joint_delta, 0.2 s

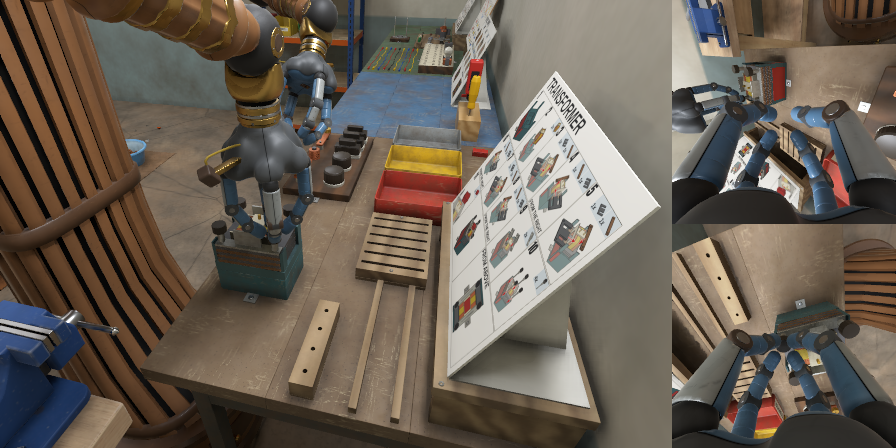R joints 37 95 -115 124 79 -66 -35, 514 -101 161, 0 0 -100, -56 83 0, 20, tips 0 -20 179, 20 0 179, 0 20 179, -20 0 179. L joints 89 71 -112 134 92 -54 -2, 442 173 205, 6 -70 -71, -75 44 -50, 35, tips 0 28 179, 27 0 179, 0 -28 179, -28 0 178. Torso joints 470. Base. Camera 788 -573 542, -27 77 -58, 95 32 0

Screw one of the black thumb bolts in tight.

R494513490498507516271499i501500500m500500499r501500500 L500499499499499500499501t500500500i501500500m500500500r500500500 B500500500
